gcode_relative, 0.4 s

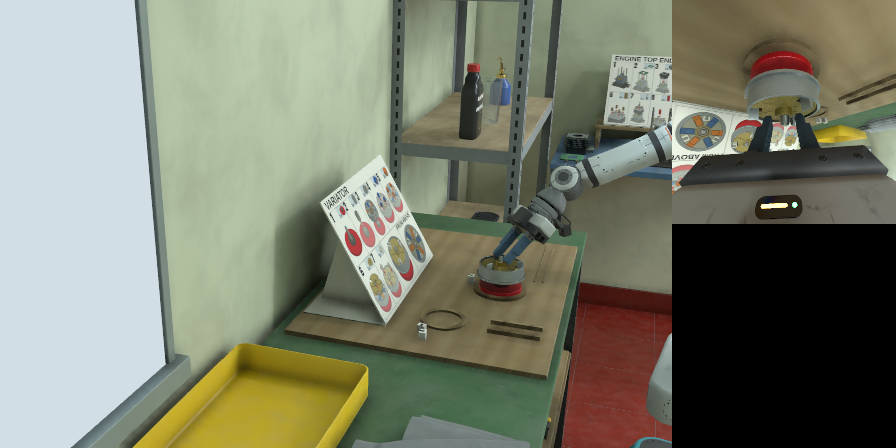R 512 270 102, 43 56 -71, -79 61 0, 33. Base. Camera -25 1949 799, 48 -81 -34, -86 -51 0

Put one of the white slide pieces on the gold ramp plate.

G91 G1 X7.4 Y51.7 Z27.6 A-0.5 B0.8 C7.4 S32.8
